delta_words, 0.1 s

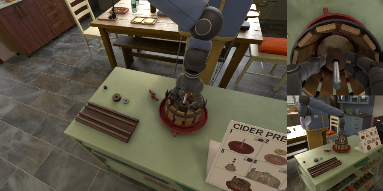R 149 548 395, -1 100 -1, -76 0 65, 41, tips 0 -32 177, 15 30 178, -15 32 178. Camera 652, -7 77 64, 100 9 0

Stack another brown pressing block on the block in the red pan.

R right 0 open 3t500499500i500502500m500502500
